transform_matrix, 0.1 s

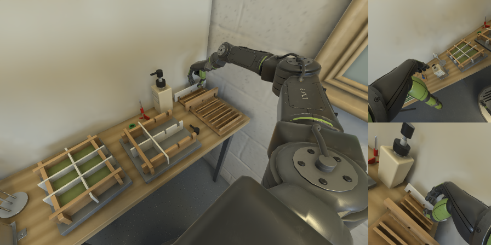R 572 -555 870, 12 4 -99, 97 18 13, 21, tips 15 29 124, 23 65 125, 6 65 125, -10 41 66, -22 39 59. L 250 258 1177, 0 0 -100, -100 0 0, 96, tips 15 12 123, 21 -106 124, 4 -106 125, -13 -107 122, -28 -104 102. Base. Head -41 47. Camera 80 -53 1340, 51 -45 -73, -66 -75 0
right matrix: -0.188 0.975 0.122 0.572 0.982 0.184 0.044 -0.555 0.020 0.128 -0.992 0.870; gripper: 0.021; thumb: 0.015 0.029 0.124; index: 0.023 0.065 0.125; middle: 0.006 0.065 0.125; ring: -0.010 0.041 0.066; little: -0.022 0.039 0.059
left matrix: 0.000 -1.000 0.001 0.250 -1.000 0.000 0.000 0.258 0.000 -0.001 -1.000 1.177; gripper: 0.096; thumb: 0.015 0.012 0.123; index: 0.021 -0.106 0.124; middle: 0.004 -0.106 0.125; ring: -0.013 -0.107 0.122; little: -0.028 -0.104 0.102
base: 0.000 0.000 0.000
head: -0.716 0.822

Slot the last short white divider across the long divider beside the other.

right matrix: -0.036 0.990 0.139 0.599 0.999 0.035 0.013 -0.580 0.008 0.139 -0.990 0.869; thumb: 0.015 0.028 0.124; middle: 0.006 0.064 0.126; ring: -0.010 0.041 0.065; little: -0.021 0.039 0.059
left matrix: 0.000 -1.000 0.001 0.250 -1.000 0.000 -0.001 0.259 0.001 -0.001 -1.000 1.176
